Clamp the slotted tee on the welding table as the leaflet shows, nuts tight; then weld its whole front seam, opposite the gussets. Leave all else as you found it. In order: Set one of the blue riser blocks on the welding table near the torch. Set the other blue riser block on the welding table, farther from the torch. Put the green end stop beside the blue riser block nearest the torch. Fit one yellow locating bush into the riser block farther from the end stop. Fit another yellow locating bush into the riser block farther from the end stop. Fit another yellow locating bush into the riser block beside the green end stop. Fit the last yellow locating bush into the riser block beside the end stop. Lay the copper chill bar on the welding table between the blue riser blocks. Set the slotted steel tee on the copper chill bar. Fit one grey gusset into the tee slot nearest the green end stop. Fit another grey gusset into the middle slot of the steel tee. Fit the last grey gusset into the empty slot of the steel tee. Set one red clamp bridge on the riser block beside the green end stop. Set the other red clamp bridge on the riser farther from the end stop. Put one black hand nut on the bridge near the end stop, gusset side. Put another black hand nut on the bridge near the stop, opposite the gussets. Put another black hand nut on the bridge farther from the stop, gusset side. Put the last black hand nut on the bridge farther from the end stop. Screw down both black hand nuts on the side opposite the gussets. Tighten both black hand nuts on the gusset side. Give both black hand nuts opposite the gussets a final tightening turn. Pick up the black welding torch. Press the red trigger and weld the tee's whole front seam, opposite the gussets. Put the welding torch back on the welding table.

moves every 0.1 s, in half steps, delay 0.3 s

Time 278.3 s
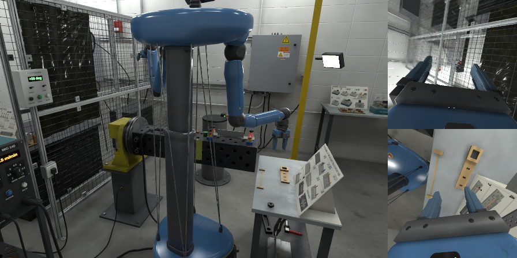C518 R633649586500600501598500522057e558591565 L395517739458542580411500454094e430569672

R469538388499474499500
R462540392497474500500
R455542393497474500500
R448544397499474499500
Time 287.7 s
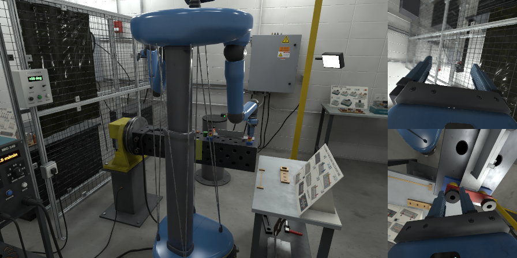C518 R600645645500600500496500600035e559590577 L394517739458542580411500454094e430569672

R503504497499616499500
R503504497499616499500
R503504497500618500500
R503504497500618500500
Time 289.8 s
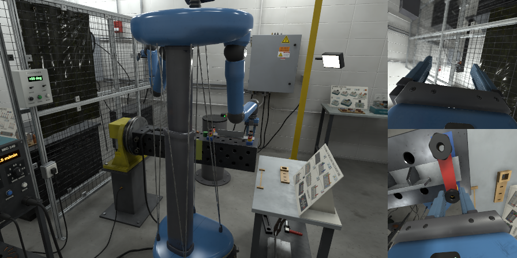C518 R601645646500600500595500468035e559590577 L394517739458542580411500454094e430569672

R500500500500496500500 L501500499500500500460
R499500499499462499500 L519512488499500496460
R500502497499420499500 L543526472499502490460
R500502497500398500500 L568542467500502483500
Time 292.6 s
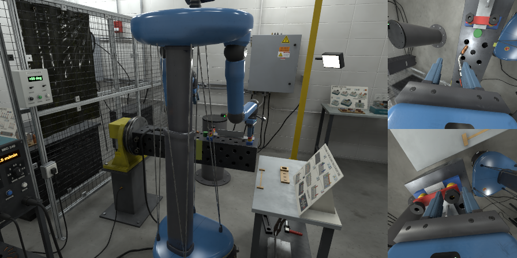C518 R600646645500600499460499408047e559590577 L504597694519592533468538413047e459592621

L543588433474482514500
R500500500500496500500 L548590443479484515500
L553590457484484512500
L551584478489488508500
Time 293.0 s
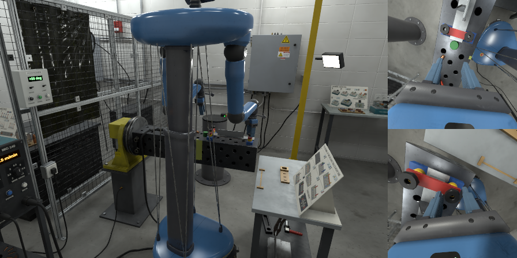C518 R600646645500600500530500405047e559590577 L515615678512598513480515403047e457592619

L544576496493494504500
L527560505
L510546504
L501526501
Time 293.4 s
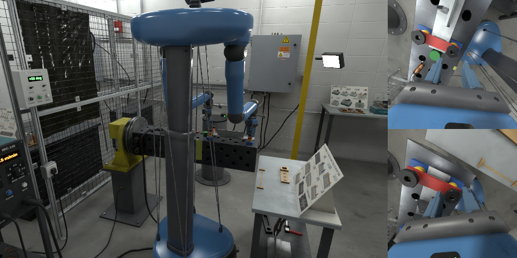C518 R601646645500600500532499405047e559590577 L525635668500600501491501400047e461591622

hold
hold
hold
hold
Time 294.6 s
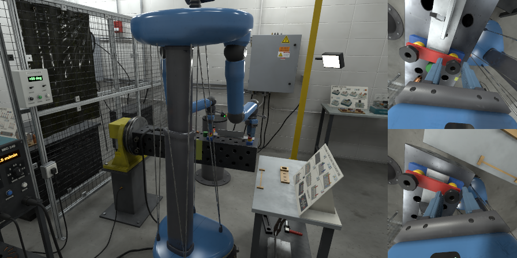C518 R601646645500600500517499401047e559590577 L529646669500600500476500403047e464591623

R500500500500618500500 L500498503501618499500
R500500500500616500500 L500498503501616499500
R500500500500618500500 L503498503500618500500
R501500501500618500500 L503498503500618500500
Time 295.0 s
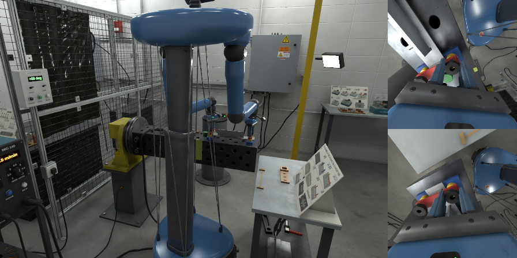C518 R601646645500600500435500424034e559590577 L529646668500600499410499456034e464591623

R501500501500618500500 L503498503500618500500
R501500501500618500500 L503498503500618500500
R503500500500616500500 L503498503500616500500
R503500500500616500500 L503498503500616500500
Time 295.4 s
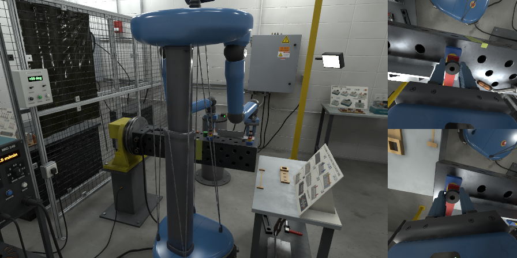C518 R600646645500600500400500503034e559590577 L529646668499600500409500542034e464591623

R503500500500618500500 L503498503499618499500
R503500500500618500500 L503498503500618500500
R503500500500616500500 L503498503500616500500
R503500500500616500500 L503498503500616500500
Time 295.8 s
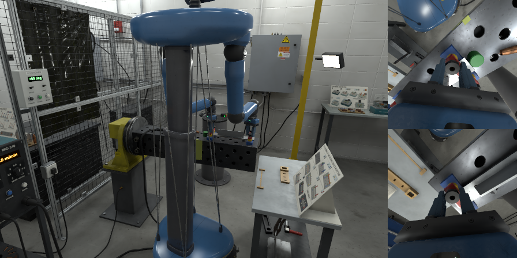C518 R600646645500600500439500579034e559590577 L529646669499600500476500597034e464591623

R503500500500618500500 L503498500500618500500
R504500499500618500500 L503498500500618500500
R504500499500616500500 L503498500500618500500
R504500499500618500500 L503498500500618500500
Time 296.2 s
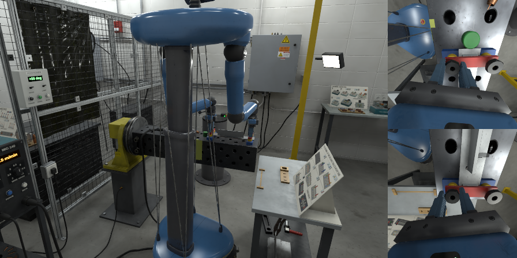C518 R600646645500600500512500599034e559590577 L529646669500600500551500586034e464591623

R504500499500618500500 L501498501500616500500
R503500497500616500500 L501498501500616500500
R503500497500608500513 L501498501500610500513
R503500497500568500500 L501498501500568500500
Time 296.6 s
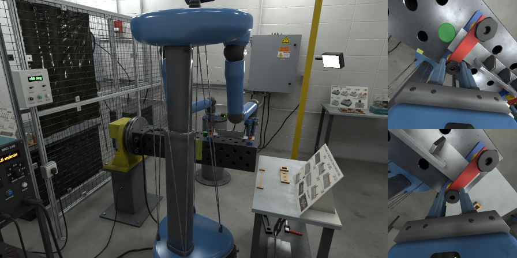C518 R600646646500600500590500543034e559590577 L529646669500600500600500502034e464591623

R503500497500524500500 L501498501500524500500
R503500497500504500500
hold
hold
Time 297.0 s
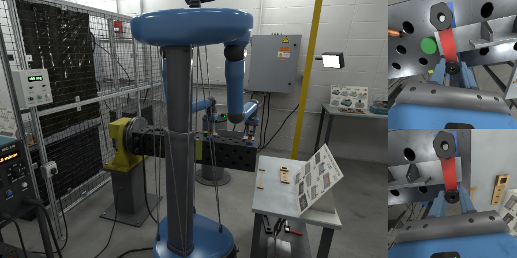C518 R601646646500600500596500472034e559590577 L529646669500600500576500435034e464591623

R497500500500492500500 L499500499500490500500
R497500500500450500500 L499500499500450500500
R500500500500406500500 L499500499500406500500
R500500500500386500500 L500500500500386500500
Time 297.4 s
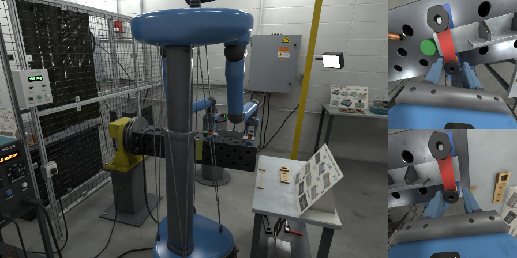C518 R601646645500600500595500470047e559590577 L530646669500600500575500434047e464591623

R500500500501384499500 L500500500500384500500
R500500500501382499500 L500500500500384500500
R500498500500382500500 L500500500500382500500
R500498500500382500500 L500500500499382501500
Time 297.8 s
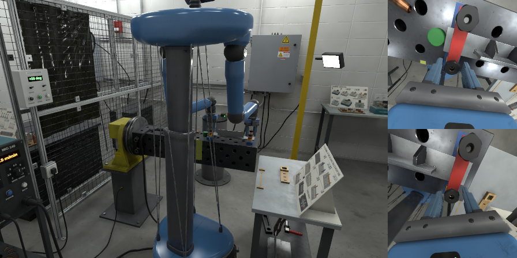C518 R601646645500600500596500528047e559590577 L529646669500600500599500487047e464591623

R500500500500384500500 L500498500499382501500
R499500499499384499500 L499498499500382500500
R500498500499382499500 L499500499500384500500
R500500500500382500500 L500500500500384500500
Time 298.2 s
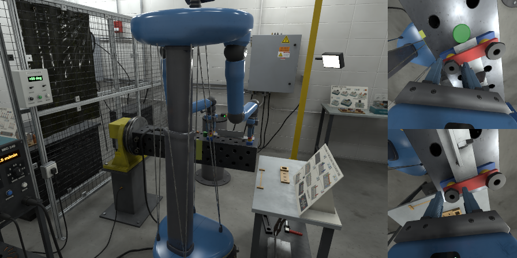C518 R601646645500600501538499592047e559590577 L529646669500600500573500569047e464591623

R500500500500384500500 L500500500500382500500
R499500499500384500500 L500500500500382500500
R499498499500384500500 L500500500500384500500
R500498500500384500500 L500498500500384500500
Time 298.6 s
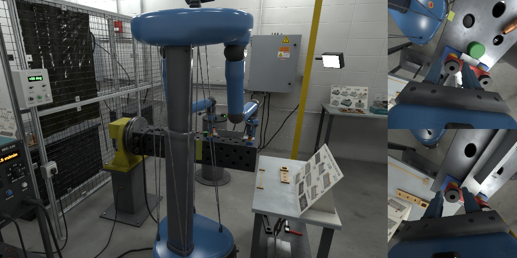C518 R601646645500600501452499588047e559590577 L529646669500600500492500600047e464591623

R500500500500382500500 L500498500500382500500
R500500500500382500500 L500500500500382500500
R500500500500384500500 L500500500500384500500
R500500500501384499500 L500500500500384500500
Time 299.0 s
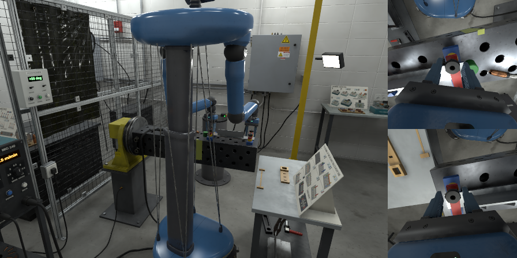C518 R601646645499600500402499519047e559590577 L529646669500600500417500556047e464591623

R500498500501382499500 L500500500500382500500
R500498500500382500500 L499500499500382500500
R500500500499384499500 L499498499500382500500
R500500500501384499500 L500498500500384500500
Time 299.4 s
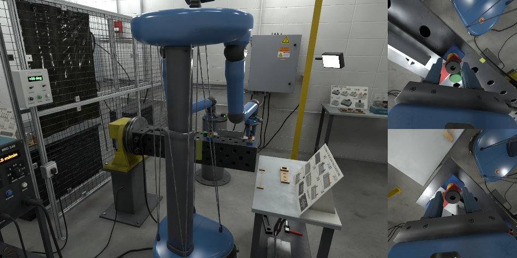C518 R601646645499600500424500435047e559590577 L529646669500600500404500471047e464591623

R500500500500392500500 L500500500500392500500
R501500499500432500500 L500500500500432500500
R500500500500476500500 L500500500500476500500
hold
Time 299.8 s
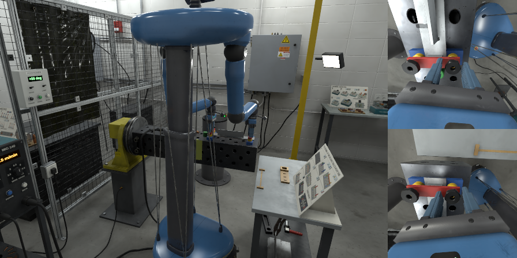C518 R601646645500600500502500400047e559590577 L529646669500600500462500407047e464591623

R499498499
hold
R500500500500500500460 L500498500501500499460
R500500500500500500460 L500500500501500499460
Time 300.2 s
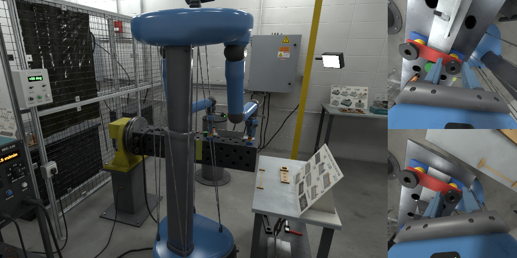C518 R601646645500600500532500405047e559590577 L529646669500600500492500400047e464591623

R500500500500500500460 L500500497500500500460
L499500499500500500460
R500500500500500500461
hold
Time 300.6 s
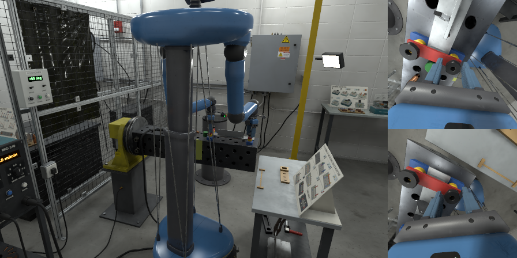C518 R601646645500600500532500405047e559590577 L529646669500600500492500400040e464591623

R501500499500508500500 L500500503501508501500
R501500499500550500500 L500500503501550501500
R501500499500594500500 L500500503500594500500
R501500499500614500500 L500500503500614500500
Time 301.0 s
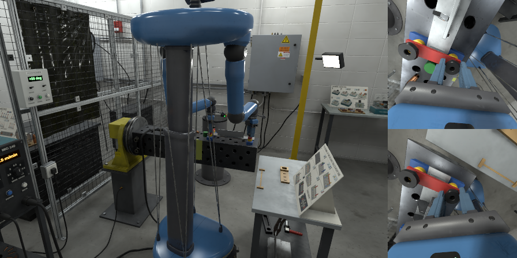C518 R601646645500600500532500405035e559590577 L529646669501600500492500400035e463591623

R500500500500618500500 L500500503500618500500
R500500500500620500500 L500500503500620500500
R500500500500618500500 L500500503500620500500
R500500500500616500500 L500500503500618500500
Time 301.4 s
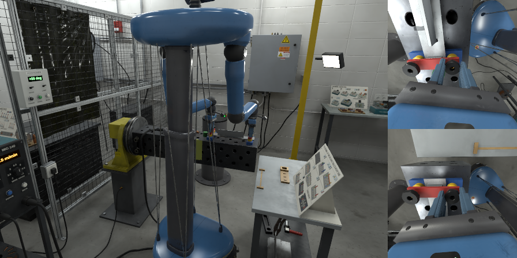C518 R601646645500600500486500401035e559590577 L529646669500600500448500415035e464591623

R500500500500616500500 L501500504500618500500
R501500501501618501500 L501500504500618500500
R501500501501618501500 L503500503501618499500
R501500501500618500500 L503500503501620499500
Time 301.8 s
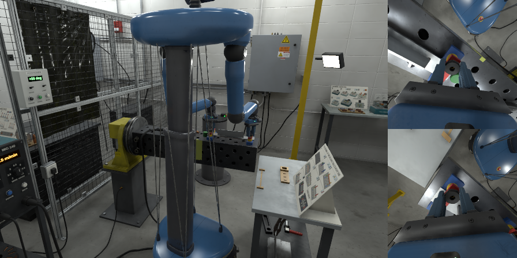C518 R601646645500600500414500449035e559590577 L529646668500600500401500488035e464591623

R501500501499618501500 L503500503500620500500
R503500500501616501500 L503500503500618500500
R503500500500616500500 L503500503500618500500
R503500500500618500500 L503500503500618500500
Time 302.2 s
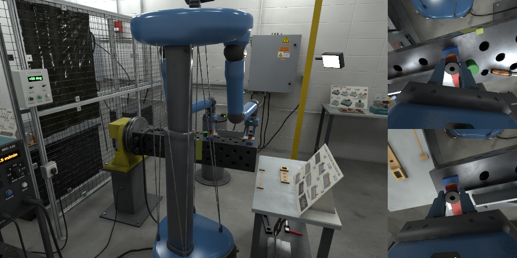C518 R600646645500600500411500546035e559590577 L529646668500600500436500577035e464591623

R503500500501618501500 L503500503500618500500
R503500500500618500500 L504500501500620500500
R503500500500616500500 L504500501500620500500
R504500499500618500500 L503500500499620499500
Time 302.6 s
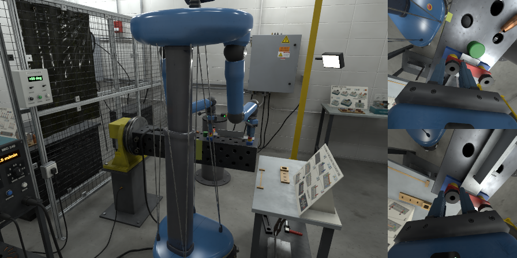C518 R600646645500600501479499598035e559590577 L529646669499600500519500598035e464591623

R504500499500618500500 L503500500499618499500
R504500499500616500500 L503500500500618500500
R504500499500618500500 L503500500500618500500
R503500497500618500500 L503500500500618500500
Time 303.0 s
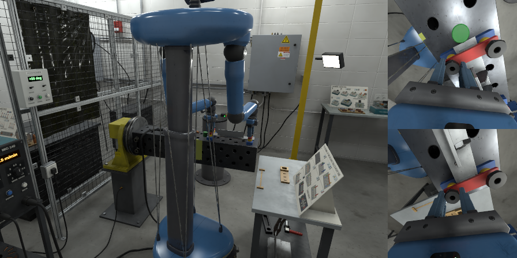C518 R600646646500600501563500578035e559590577 L529646669500600500589500546035e464591623

R503500497500610500512 L501500501500608500512
R503500497500568500500 L501500501500568500500
hold
hold
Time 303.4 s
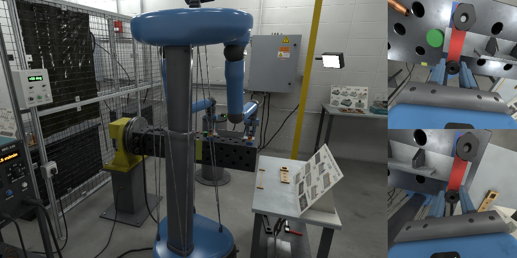C518 R600646646500600501599500511035e559590577 L529646669500600500595500470035e464591623

hold
hold
R500500500500492500500 L499498499500492500500
R499498501499450499500 L499498499500450500500
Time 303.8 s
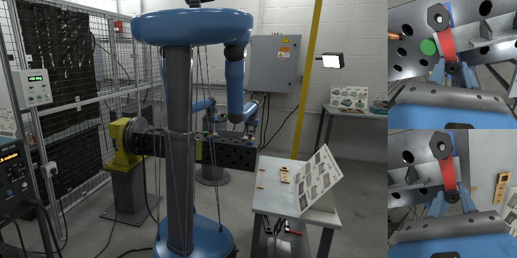C518 R601646645501600501595500470046e559590577 L529646669500600500575500434045e464591623

R499498501499406499500 L499500499500406500500
R499500499500388500500 L500500500500388500500
R499500499500384500500 L500500500500384500500
R500500500500382500500 L500500500501382501500
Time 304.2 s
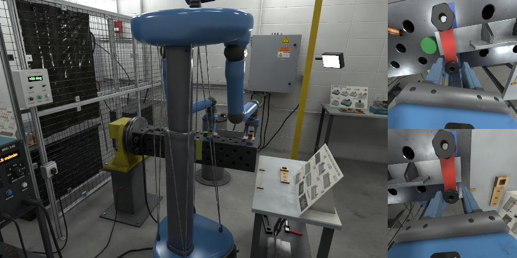C518 R601646645501600501599499486047e559590577 L529646669500600500585500447047e464591623

R500500500500382500500 L500500500501382501500
R500500500500384500500 L500500500500382500500
R500498500500384500500 L500500500500382500500
R500498500500382500500 L499498499500384500500
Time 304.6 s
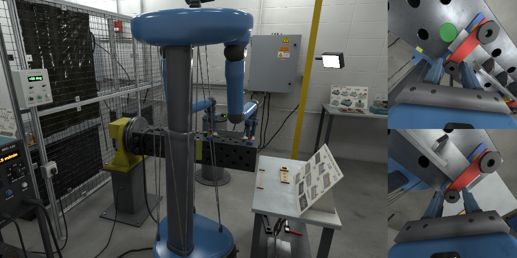C518 R601646645500600501575499567047e558590577 L529646669500600500595500531047e464591623

R500500500500382500500 L499498499500384500500
R500500500499382499500 L500500500500382500500
R500500500499384499500 L500500500500382500500
R499500499500384500500 L500500500500382500500
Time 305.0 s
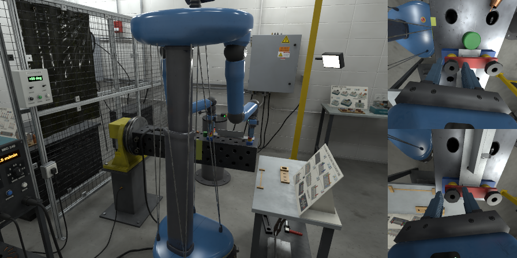C518 R601646645500600501495499600047e559590577 L529646669500600500536500593047e464591623

R499498499500382500500 L500500500500382500500
R500498500500384500500 L500500500500384500500
R500500500500384500500 L500498500500384500500
R500500500500382500500 L500498500500384500500
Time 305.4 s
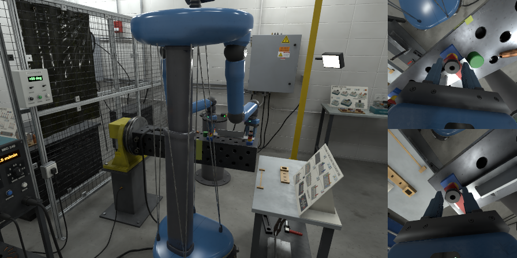C518 R601646645499600500419499559047e559590577 L529646669500600500449500586047e464591623

R500500500500382500500 L500500500500382500500
R500500500500384500500 L500500500500382500500
R500498500501384499500 L500500500500384500500
R500498500501384499500 L501500499500384500500
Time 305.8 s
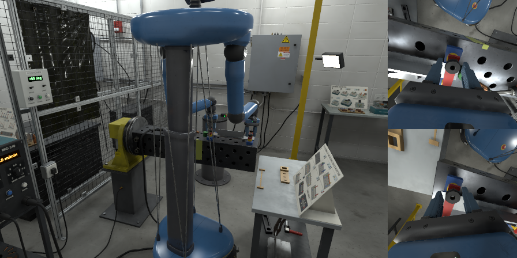C518 R601646645499600500403499474047e559590577 L529646669500600500401500515047e464591623

R499500499500384500500 L500500497501382499500
R499500499500382500500 L499498499501382499500
R500500500500390500500 L500498500500392500500
R500500500500432500500 L500500500500432500500
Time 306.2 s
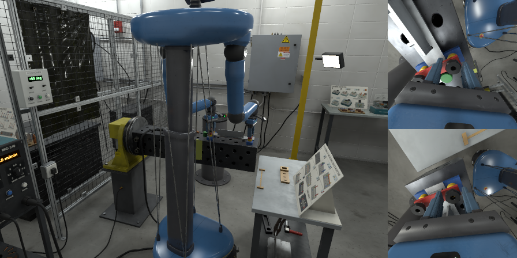C518 R601646645500600500459500409047e559590577 L529646669500600499426499433047e464591624

L500500500500476500500
hold
R501498499501500499500
hold
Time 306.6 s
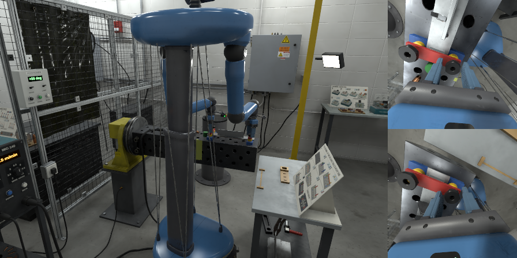C518 R601646645500600500528500404047e559590577 L529646669500600500487500401047e464591623

R500500500
R500500500500500500460 L500500500500500500460
R500500500500500500460 L500500500500500500460
R500500500500500500460 L500500500500500500460
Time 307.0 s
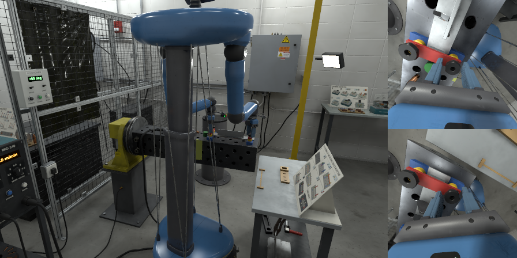C518 R601646645500600500532500405047e559590577 L529646669500600500492500400047e464591623

L500500500500500500460
R500500497497500500464
hold
R499500499500508500500 L500500503500508500500
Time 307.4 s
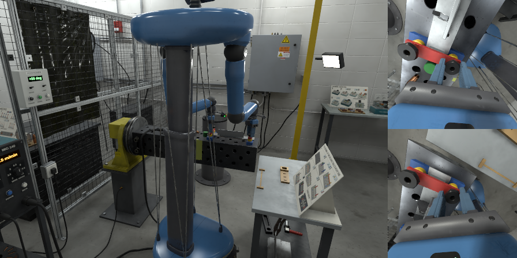C518 R601646646500600500532500405035e559590577 L529646669500600500492500400035e464591623

R499500499500550500500 L500500503500550500500
R499500499499594501500 L500500503500594500500
R499500499499614501500 L500500503500614500500
R499500499500618500500 L500500503500618500500
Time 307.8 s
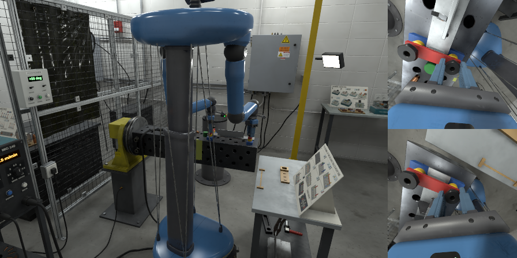C518 R601646645500600500525500403035e559590577 L529646669500600500485500401035e464591623

R500500500500616500500 L500500503500618500500
R500500500499616501500 L500500503500618500500
R500500500500618500500 L501500504500620500500
R501500501501618501500 L501500504500620500500
